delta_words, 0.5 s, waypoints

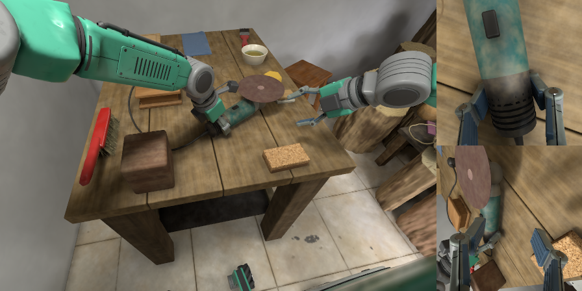R 209 356 422, -53 70 47, 37 70 -62, 62. L 4 448 456, 28 93 24, 66 0 -75, 49. Camera 468, 0 77 64, 100 0 0

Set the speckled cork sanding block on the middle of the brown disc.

R left 16 down 6 near 50 tipnear 16 cw 9 tipright 12 open 34 L right 0 tipaway 0 close 10
